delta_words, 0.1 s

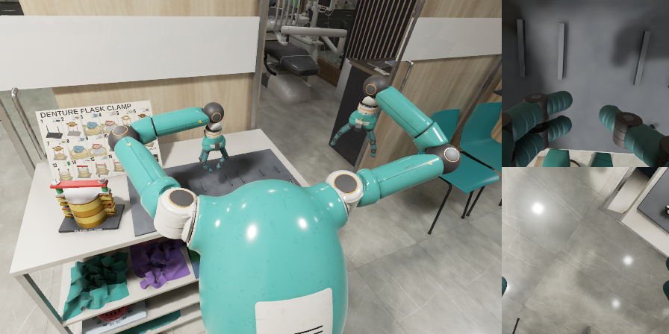R 427 548 870, 0 100 0, -88 0 48, 126, tips 0 -75 146, 12 74 147, -12 74 147. L -95 681 870, 0 100 -1, 90 0 43, 22, tips 0 20 146, 12 -19 147, -12 -19 146. Base. Camera 810, 5 61 79, 100 -8 0

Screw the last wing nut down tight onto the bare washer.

R right 0 tipaway 0 L right 50 down 23 away 25 ccw 7 open 1t500500500i500500500m500500500 B500500500
